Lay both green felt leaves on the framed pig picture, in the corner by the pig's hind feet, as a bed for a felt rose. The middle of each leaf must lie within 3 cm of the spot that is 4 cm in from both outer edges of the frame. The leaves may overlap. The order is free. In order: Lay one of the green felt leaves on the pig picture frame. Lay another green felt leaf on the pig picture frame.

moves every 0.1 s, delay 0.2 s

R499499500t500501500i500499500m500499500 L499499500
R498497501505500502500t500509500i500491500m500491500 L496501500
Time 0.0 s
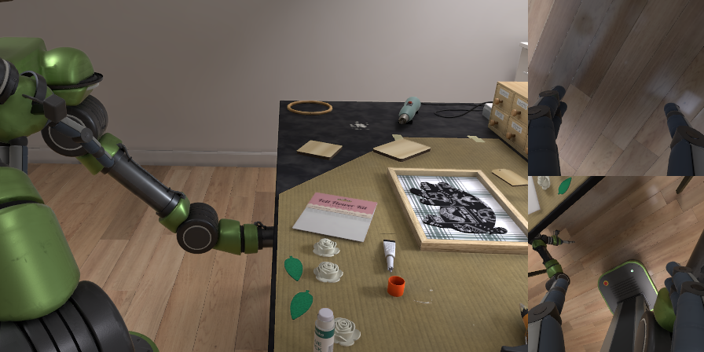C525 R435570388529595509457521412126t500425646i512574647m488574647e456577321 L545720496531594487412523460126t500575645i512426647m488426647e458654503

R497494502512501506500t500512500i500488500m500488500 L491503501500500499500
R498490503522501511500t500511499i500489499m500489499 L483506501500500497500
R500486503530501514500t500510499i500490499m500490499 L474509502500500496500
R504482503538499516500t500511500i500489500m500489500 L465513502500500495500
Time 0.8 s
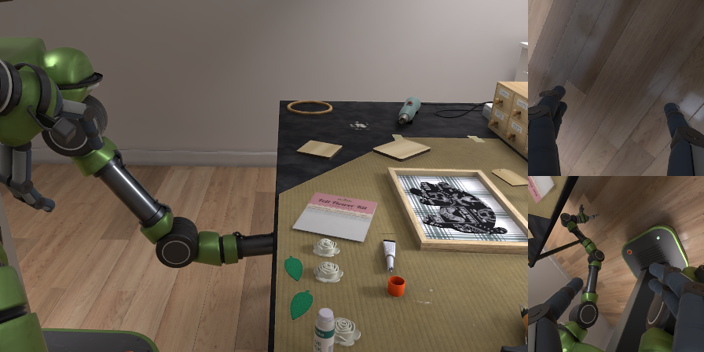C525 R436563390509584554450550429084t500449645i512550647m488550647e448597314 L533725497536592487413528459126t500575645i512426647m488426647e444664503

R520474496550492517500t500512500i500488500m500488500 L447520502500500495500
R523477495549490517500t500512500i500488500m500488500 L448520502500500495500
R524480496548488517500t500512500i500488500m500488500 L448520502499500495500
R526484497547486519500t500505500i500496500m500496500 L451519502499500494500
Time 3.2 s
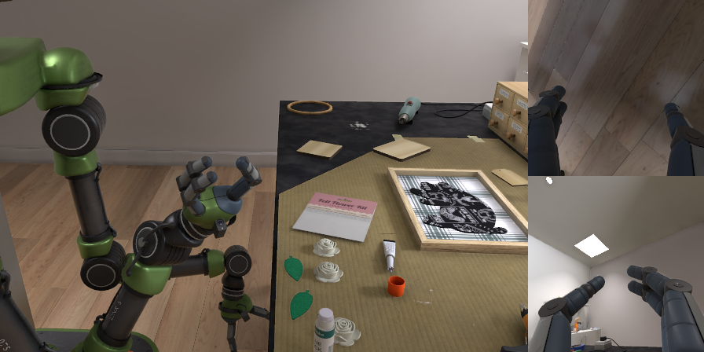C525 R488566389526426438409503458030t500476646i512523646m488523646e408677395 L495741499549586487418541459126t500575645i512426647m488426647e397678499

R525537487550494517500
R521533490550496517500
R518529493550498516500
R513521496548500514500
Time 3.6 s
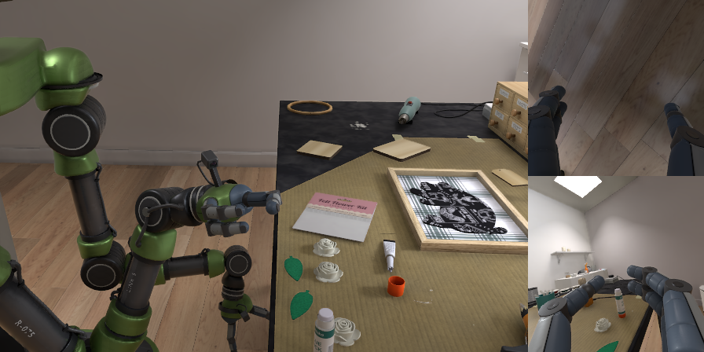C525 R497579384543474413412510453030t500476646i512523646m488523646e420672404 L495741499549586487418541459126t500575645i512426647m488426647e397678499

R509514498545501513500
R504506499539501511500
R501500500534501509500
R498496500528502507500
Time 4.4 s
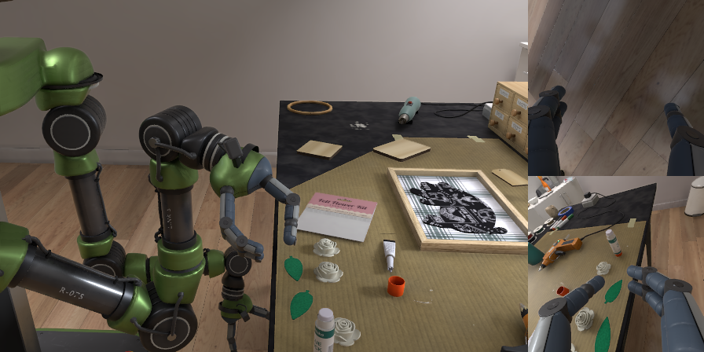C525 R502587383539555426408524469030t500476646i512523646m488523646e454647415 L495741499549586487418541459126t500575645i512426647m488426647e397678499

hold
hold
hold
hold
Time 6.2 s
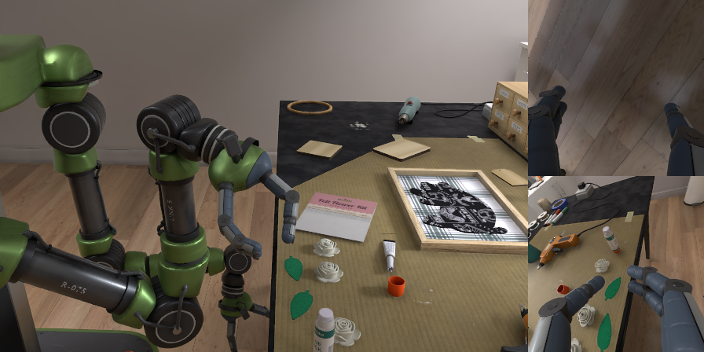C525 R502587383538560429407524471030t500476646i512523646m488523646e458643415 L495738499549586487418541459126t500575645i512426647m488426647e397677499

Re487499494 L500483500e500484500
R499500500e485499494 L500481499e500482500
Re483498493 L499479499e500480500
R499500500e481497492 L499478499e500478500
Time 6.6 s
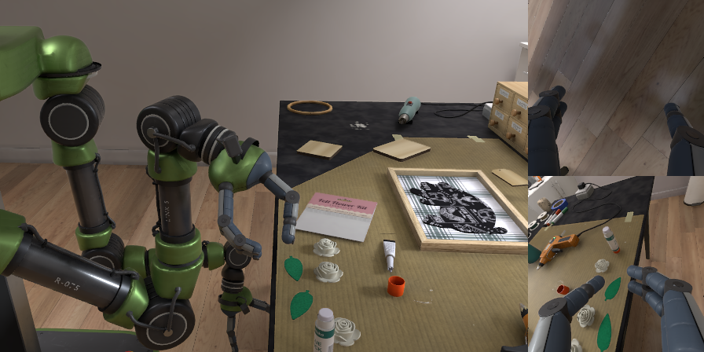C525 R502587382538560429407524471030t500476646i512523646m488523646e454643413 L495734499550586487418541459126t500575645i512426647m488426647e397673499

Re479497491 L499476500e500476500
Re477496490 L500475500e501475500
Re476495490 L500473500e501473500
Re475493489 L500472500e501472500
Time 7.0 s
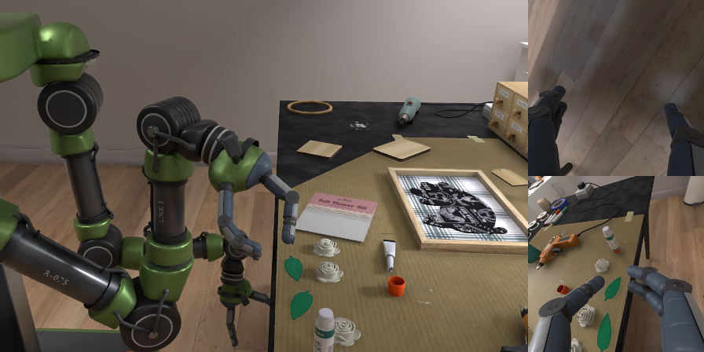C525 R502587383538560429407524471030t500476646i512523646m488523646e448642411 L495727498549586487418541459126t500575645i512426647m488426647e397666499

Re474492489 L500471500e501472500
Re474491489 L500470500e501472500
Re474491489 L500469500e500472500
Re474490489 L500468500e500472500
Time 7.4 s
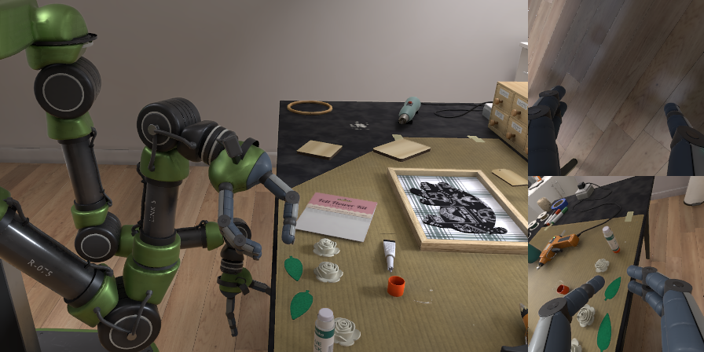C525 R502587383538560429407524471030t500476646i512523646m488523646e441640408 L495718499549586487418541459126t500575645i512426647m488426647e397657499

Re473488489 L499468500e500472500
Re473487489 L499468500e500472500
Re473486489 L499469500e500472500
Re473485489 L500470500e501472500
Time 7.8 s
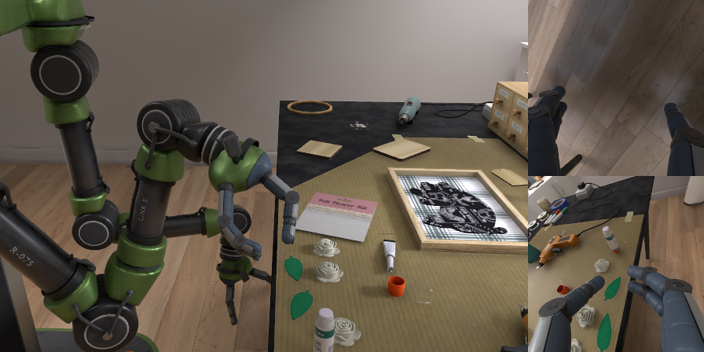C525 R502587382538560429407524471030t500476646i512523646m488523646e432637404 L495708499549586487418541459126t500575645i512426647m488426647e397648499

Re474484489 L500471500e501472500
Re474483489 L500471500e501472500
Re475482490 L500472500e501472500
Re475481490 L500472500e501472500
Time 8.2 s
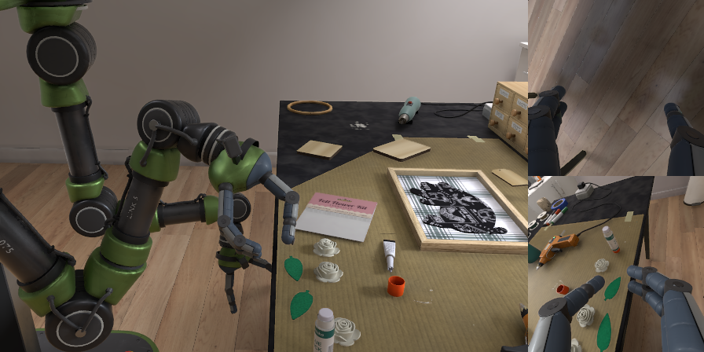C525 R502587382538560429407524471030t500476646i512523646m488523646e424632401 L495698499549586487418541459126t500575645i512426647m488426647e397639499

Re475480490 L500472499e500472500
Re476479490 L499472499e500472500
Re477479490 L499473499e500472500
Re478478491 L499474500e500472500
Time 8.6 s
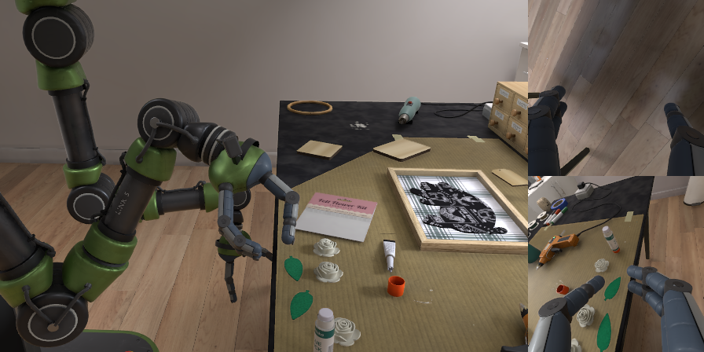C525 R502587383538560429407524471030t500476646i512523646m488523646e416626398 L495690499549586487418541459126t500575645i512426647m488426647e397630499

Re478477491 L500475500e501472500
Re479477491 L500477500e501472500
R499499500e482479493 L500478500e501475500
Re485481494 L499481500e501479500
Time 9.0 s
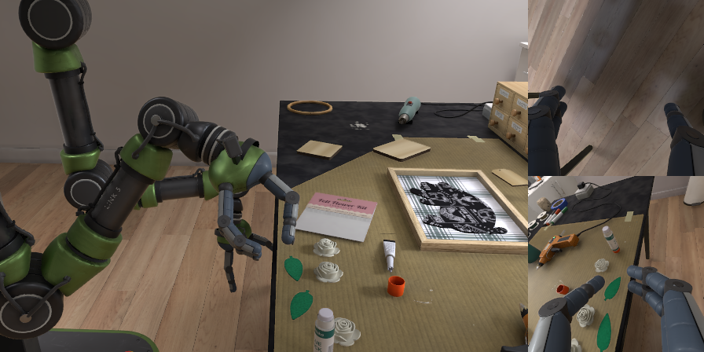C525 R502587383538560429407524471030t500476646i512523646m488523646e408619395 L495681499550586487418541459126t500575645i512426647m488426647e397621499

Re488484495 L499482500e500482500
Re490486496 L499484500e500485500
Re492488497 L499486500e500487500
L500488500e501490500
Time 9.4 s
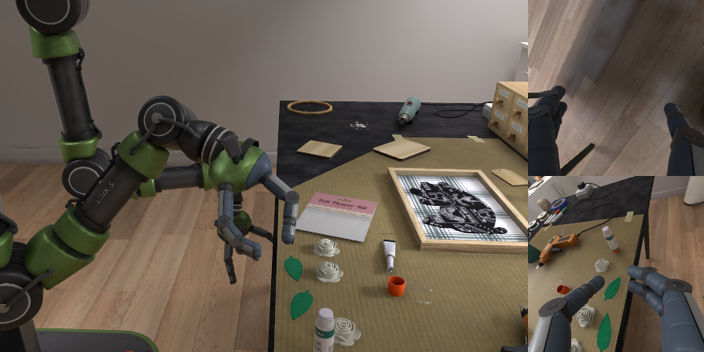C525 R502587383538560429407524471030t500476646i512523646m488523646e403613393 L495675499549586487418541459126t500575645i512426647m488426647e397614499

R499498499 L500491500e501492500
L500493500e501494500
hold
hold
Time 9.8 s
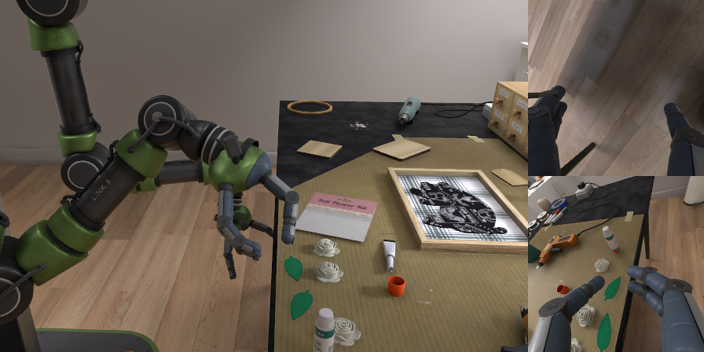C525 R501587382538560429407524471030t500476646i512523646m488523646e400610392 L495672499549586487418541459126t500575645i512426647m488426647e397610499

hold
hold
R503501499503500502500
R506503498508500504500
R511505497514500507500
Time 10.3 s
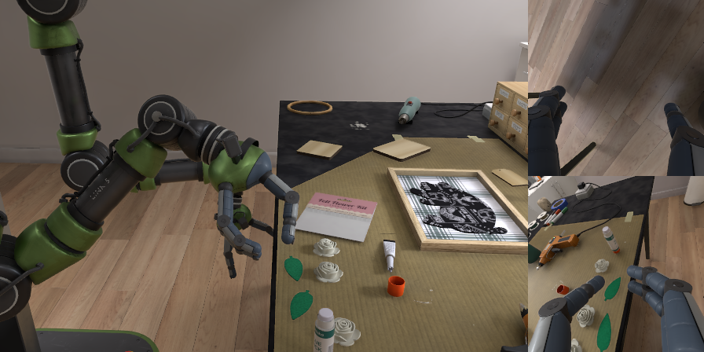C525 R501587382538560429407524471030t500476646i512523646m488523646e400609391 L495671499549586487418541459126t500575645i512426647m488426647e397609499

R513508496518500510500
R515510496521500512500
R515513495522500512500
R515513495523500512500
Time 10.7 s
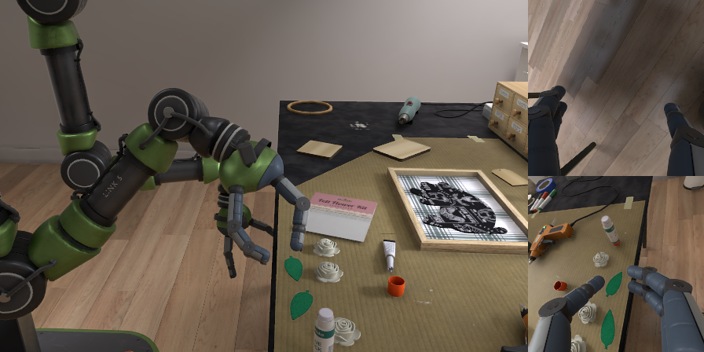C525 R505589382532572439405521475030t500476646i512523646m488523646e405608393 L495671499549586487418541459126t500575645i512426647m488426647e397609499

R514514495523500512500
R512513496523500512500
R510513496523500512500
R508511496523500512500
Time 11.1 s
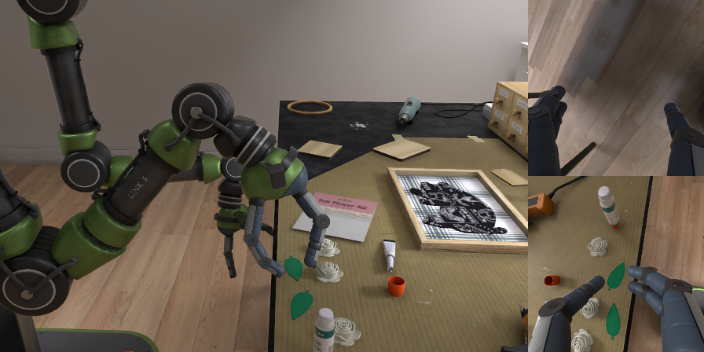C525 R510594381521589459403513479030t500476646i512523646m488523646e416606392 L495671499549586487418541459126t500575645i512426647m488426647e397609499

R506510496522500512500
R503508497519500510500
R502506498515500508500
R500504499
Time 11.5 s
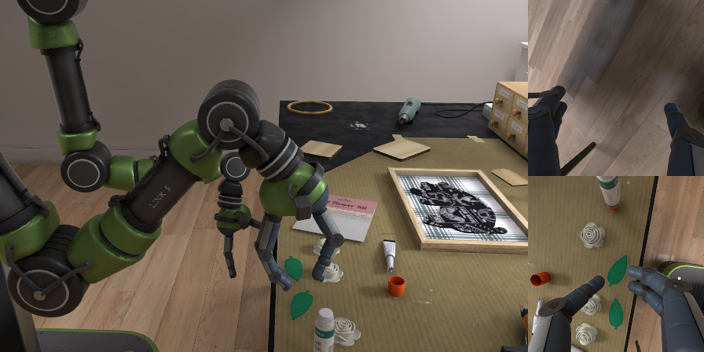C525 R512599380508598483402505482030t500476646i512523646m488523646e425603388 L495671499549586487418541459126t500575645i512426647m488426647e397609499

hold
hold
hold
hold
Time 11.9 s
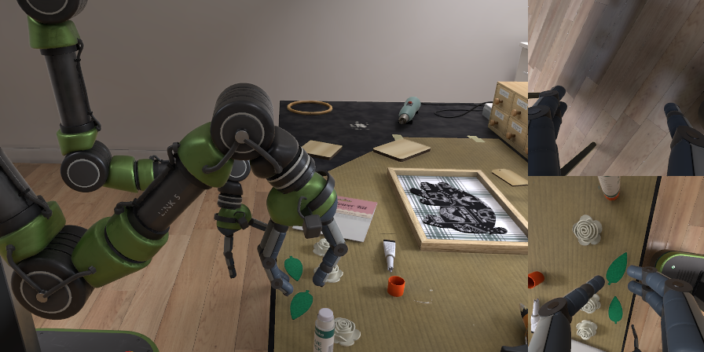C525 R513600380503600493402502482030t500476646i512523646m488523646e428601385 L495671499549586487418541459126t500575645i512426647m488426647e397609499

R499504499502501500500
R499510499503501501500
R499513499504501501500
R499514499505501501500
R499512500505501500500
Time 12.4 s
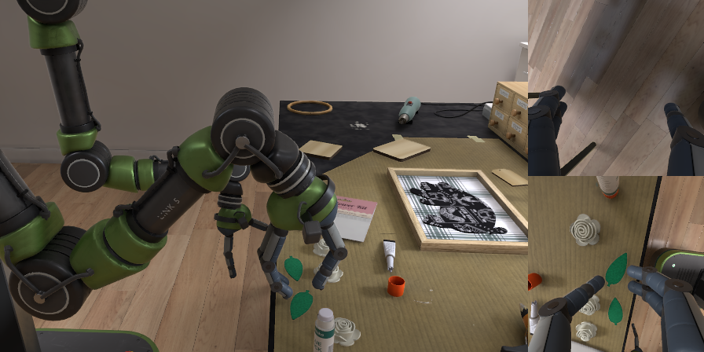C525 R512602380502600495401501483030t500476646i512523646m488523646e428602385 L495671499549586487418541459126t500575645i512426647m488426647e397609499

R499511499504501500500
R500509500502501500500
R500507500
R499505500
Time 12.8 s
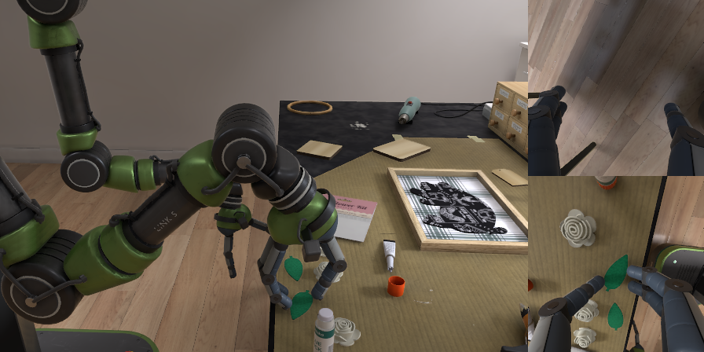C525 R512606380502600500401502484030t500476646i512523646m488523646e426602384 L495671499549586487418541459126t500575645i512426647m488426647e397609499

hold
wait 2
R498503500t500505500i500496501m500496501
R497504500
R495504500t500505500
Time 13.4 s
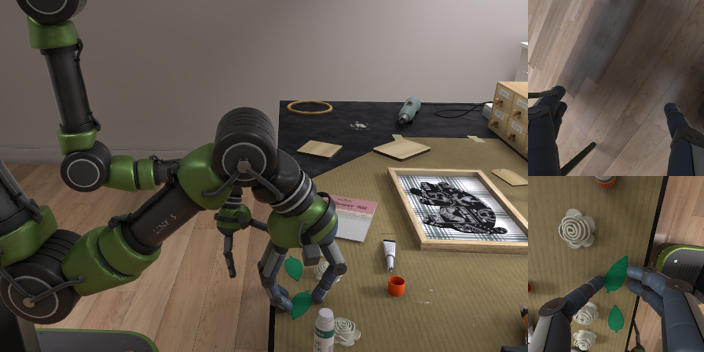C525 R512607380502600500401502485030t500476645i512523646m488523646e425603384 L495671499550586487418541459126t500575645i512426647m488426647e397609499

R495504500t500505500i500495500m500495500
R495504499t500505500i500495500m500495500
R495504499t500505500i500495500m500495500
R495504499t500505500
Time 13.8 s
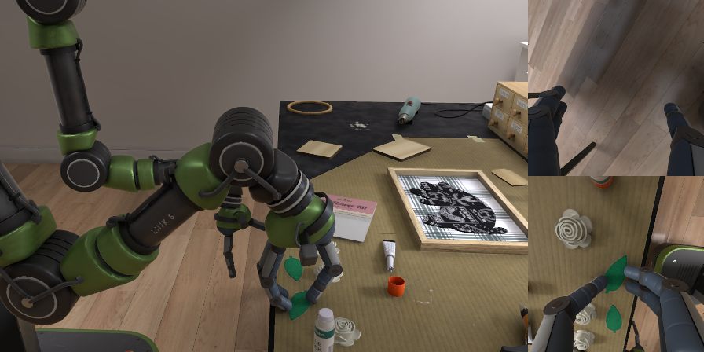C525 R511607380501600500401501485020t500482646i512519646m488519646e425603384 L495671499550586487418541459126t500575645i512426647m488426647e397609499

R495504499t500505500i500495500m500496500
R494504499t500505500m500496500
R494504499t500506500i500495500m500496500
R494504499t500506500i500495500m500496500
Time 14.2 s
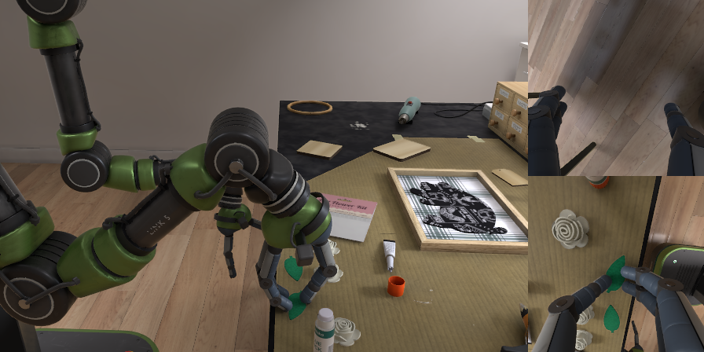C525 R511607379502600500401502485011t500486646i512514646m488514646e423603384 L495671499550586487418541459126t500575645i512426647m488426647e397609499

R494504499t500506500i500495500m500495500
Rt500506499i500495500m500495500
Rt500507499i500495500m500495500
Ri500495500m500494500
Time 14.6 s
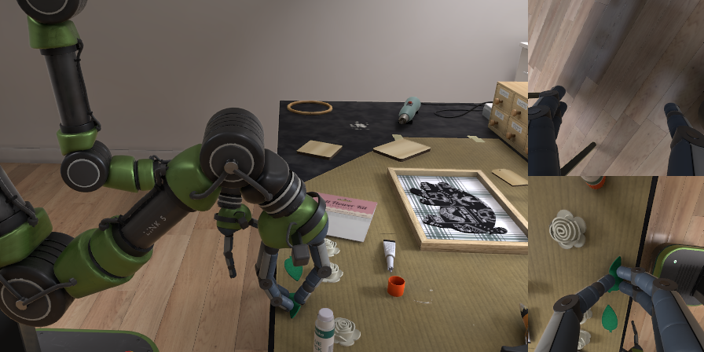C525 R510607379503600500401503485002t500490646i512509647m488510647e422604384 L495671499550586487418541459126t500575645i512426647m488426647e397609499

Rt500501500i500494500m500499500
Rt500502499i500496499m500498499
Rt500507497i500496498m500495498
Rt500509496i500495497m500493497
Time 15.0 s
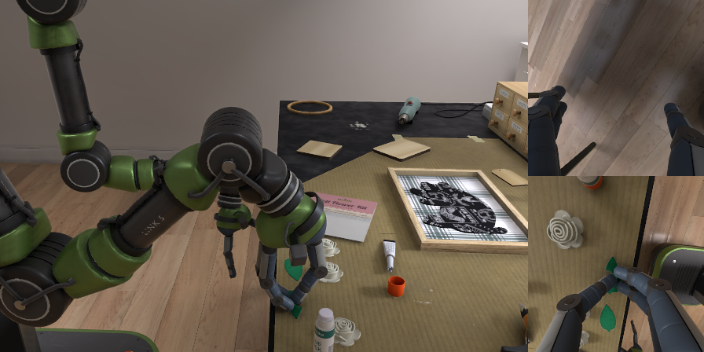C525 R509607379502600500401502485000t500492647i512505648m488508647e422604384 L495671499550586487418541459126t500575645i512426647m488426647e397609499

R499503500
R499500500
R499496500499500500500
R499490500497499500500
R499485500496499499500 L499499500
R499482501495499499500
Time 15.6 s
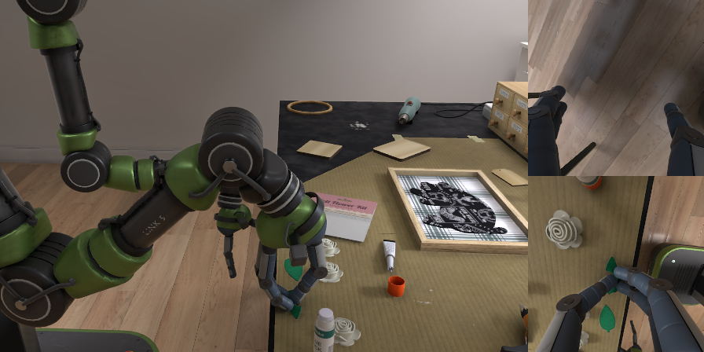C525 R509607379502600500401502485000t500493646i512506647m488507647e422604384 L495671499549586487418541459126t500575645i512426647m488426647e397609499

R499483501495499499500
R499488501
hold
hold
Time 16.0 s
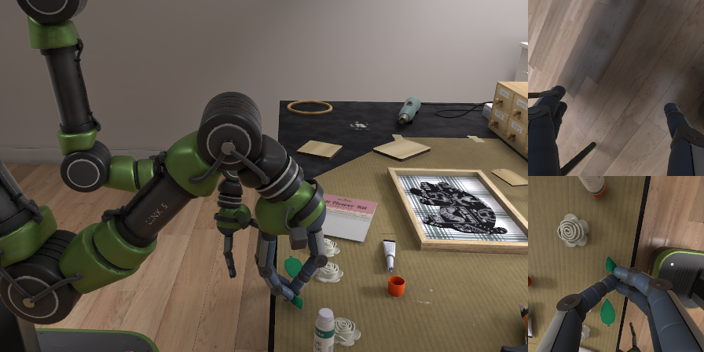C525 R509602379503600495401502483000t500494646i512506647m488506646e425603385 L495671499549586487418541459126t500575645i512426647m488426647e397609499

hold
hold
R505493504498497500500
R513487509496494500500
R524482517493489499500
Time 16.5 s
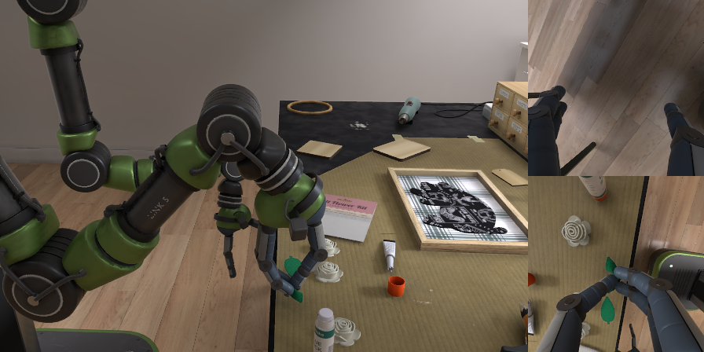C525 R509600379503600494401502483000t500494646i512506647m488506646e426602385 L495671499549586487418541459126t500575645i512426647m488426647e397609499

R533480523490485499500
R540481528487482499500
R545483532486480499500
R547487533485480499500
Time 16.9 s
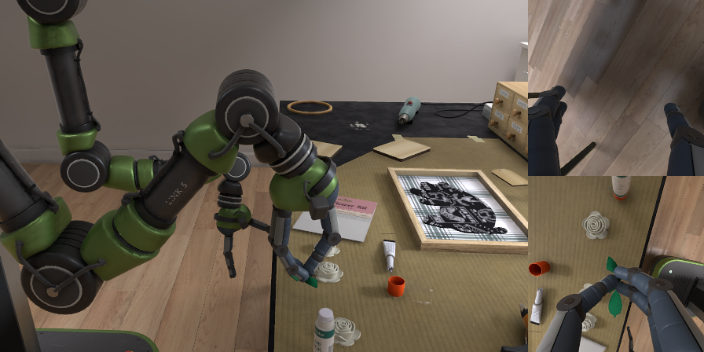C525 R515596383504599488404500473000t500494646i512506647m488506646e433599387 L495671499549586487418541459126t500575645i512426647m488426647e397609499

R548489534485479499500
R548492534485479498500
R548494534486479498500
R548496534486479498500
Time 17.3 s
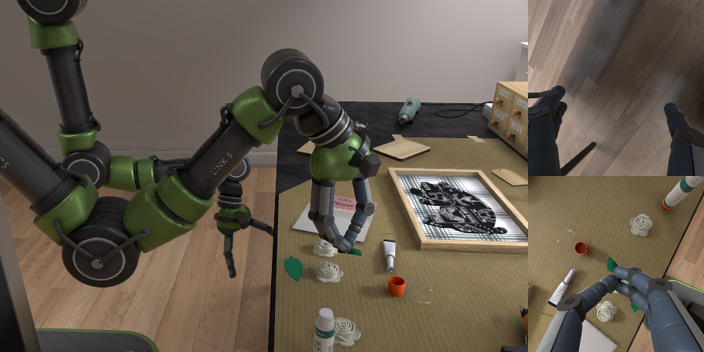C525 R530591393508596473412494453000t500494646i512506647m488506646e444592393 L495671499549586487418541459126t500575645i512426647m488426647e397609499

R548498534486479499500
R548500534485479499500
R548502534485479498500
R548504533486478498500
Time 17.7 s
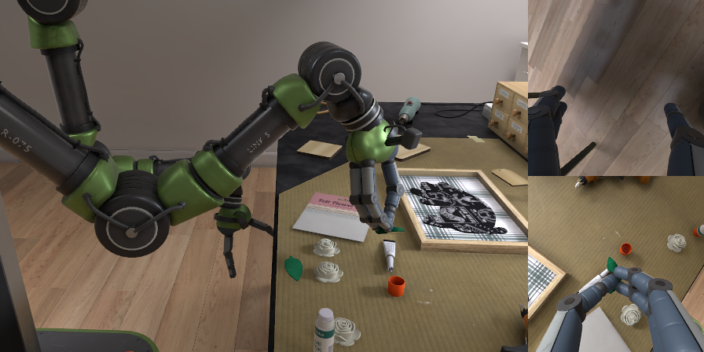C525 R546590404517590461425486436000t500494646i512506647m488505646e453584400 L495671499549586487418541459126t500575645i512426647m488426647e397609499

R547507532486478498500
R544512530486479499500
R539518527487481499500
R529523521490485499500
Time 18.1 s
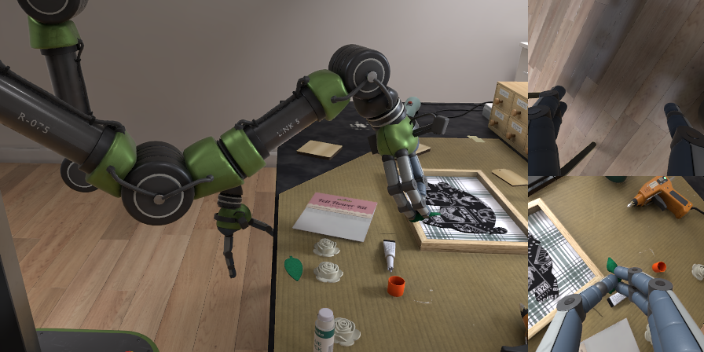C525 R563591414528583451441475423000t500494646i512506647m488505646e460575407 L495671499549586487418541459126t500575645i512426647m488426647e397609498

R519526514494490499500
R510525508497494499500
R504520503
R500513501
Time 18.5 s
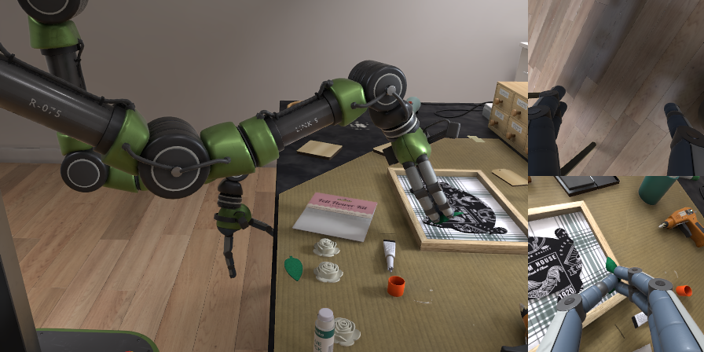C525 R574597422537576447455465418000t500494645i512506647m488505646e465568411 L495671499549586487418541459126t500575645i512426647m488426647e397609498

hold
hold
hold
R499499499
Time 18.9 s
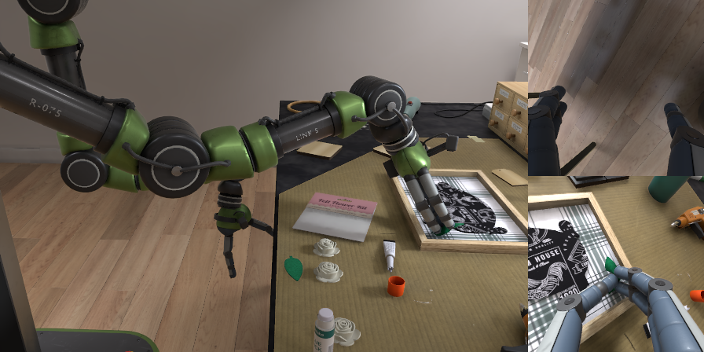C525 R575603423539575447457464417000t500494645i512506647m488505646e464568412 L495671499549586487418541459126t500575645i512426647m488426647e396609498

hold
Rt500505498i500495498m500498499
Rt500497499i500502499m500504500
Rt500489500i500510499m500511500
Rt500486500i500513499m500513500
Ri500511500
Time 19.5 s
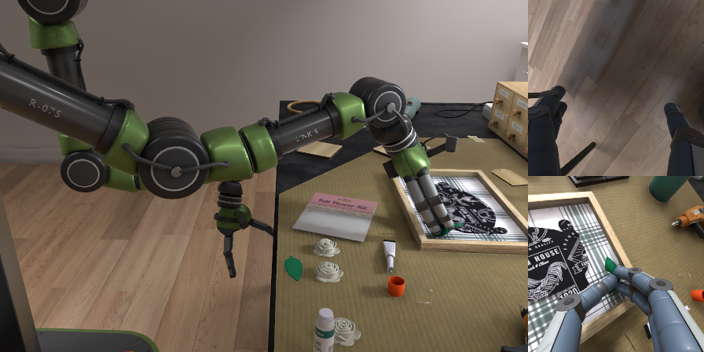C525 R575603423539576447457464417000t500493645i512507647m488507646e464569411 L495671499549586487418541459126t500575645i512426647m488426647e397609498

hold
hold
hold
R499494499
R498487499
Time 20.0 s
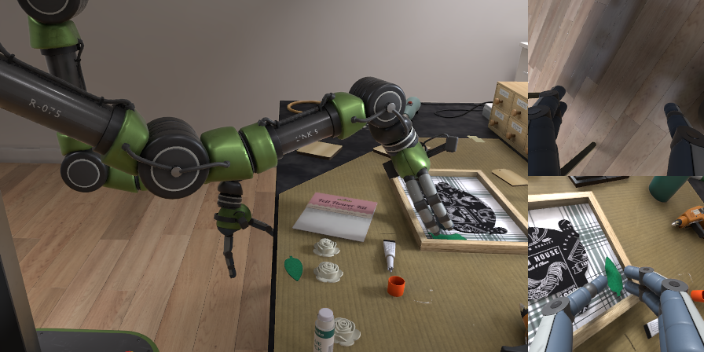C525 R575603423539576447457464417022t500480645i512519646m488519646e464569411 L495671499549586487418541459126t500575645i512426647m488426647e397609498

R492477497501501500500
R483470494503504500500
R471469489506508501500
R460473485510512501500
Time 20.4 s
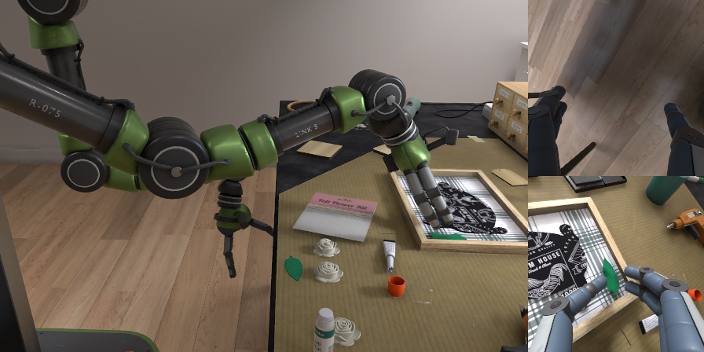C525 R574599422539576448457465417023t500480645i512519646m488519646e464569411 L495671499549586487418541459126t500575645i512426647m488426647e397609498

R452481482513515502500
R448487481515517502500
R446493480516519503500
R445496480516519503500
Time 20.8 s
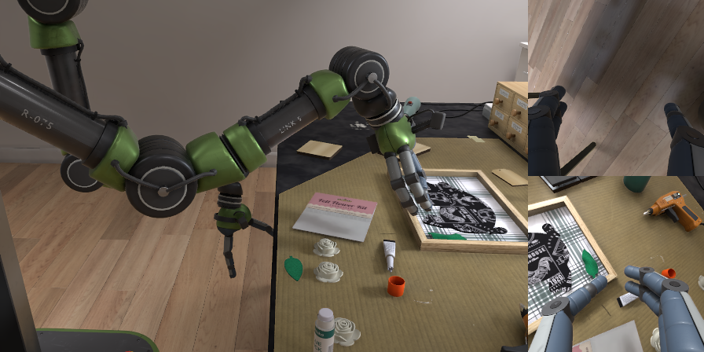C525 R562591418532582452447473419023t500480645i512520646m488519646e460575409 L495671499549586487418541459126t500575645i512426647m488426647e397609498

R444499480516519503500
R444502480516519503500
R444505479516520503500
R445507479516520504500
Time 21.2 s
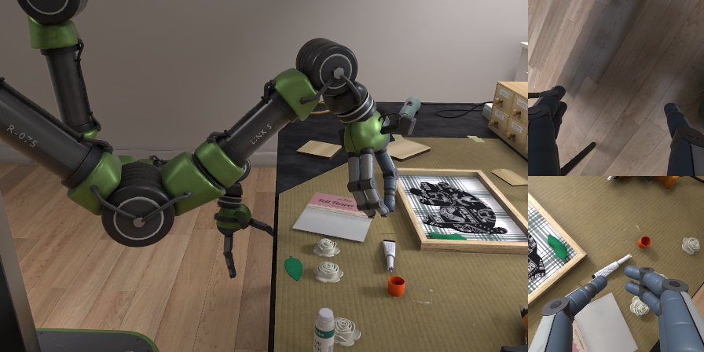C525 R544590412521590462432486428023t500480645i512520646m488519646e452584404 L495671499549586487418541459126t500575645i512426647m488426647e397609499

R446510480516519504500
R449512481516519503500
R454515483516519503500
R460516485515519503500
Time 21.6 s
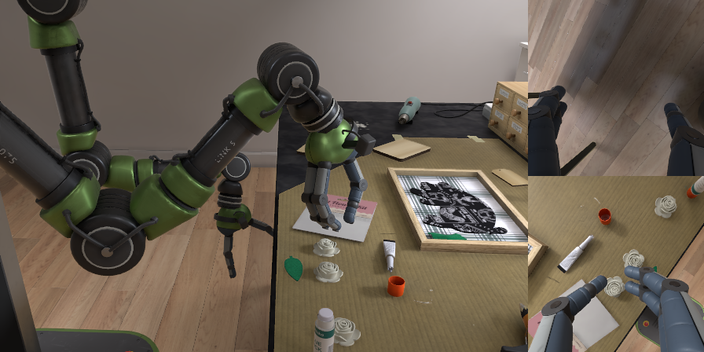C525 R527592406512596475419495442023t500480645i512520646m488519646e443593398 L495671499549586487418541459126t500575645i512426647m488426647e397609499

R468517488513516503500
R476516491510512502500
R484513494507508501500
hold
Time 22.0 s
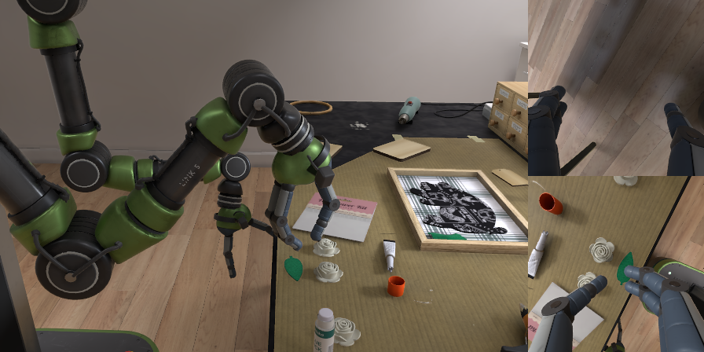C525 R514598402506599490409501459023t500480645i512520646m488519646e432599393 L495671499549586487418541459126t500575645i512426647m488426647e397609499

hold
hold
hold
hold
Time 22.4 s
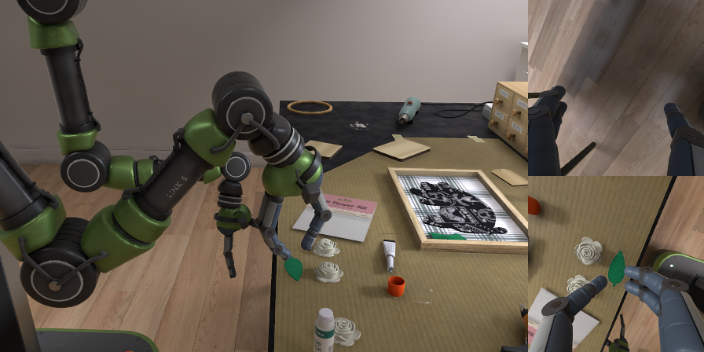C525 R511600401505600494407502464023t500480645i512520646m488519646e427602392 L495671499549586487418541459126t500575645i512426647m488426647e397609499

R499505499501501501500t500498500i500502500m500502500
R500510499502501501500
R500513499504501502500i500501500
R500513500504501502500
R500512500504501502500
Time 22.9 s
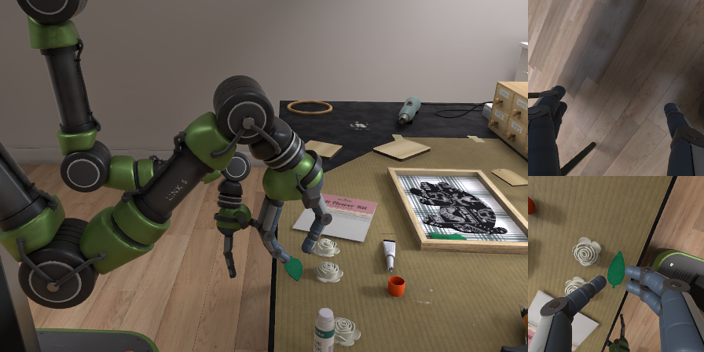C525 R511602401504600495407502465026t500478645i512521646m488520646e427602391 L495671499549586487418541459126t500575645i512426647m488426647e397609499

R499511500504501501500
R499509500
R499507499
hold
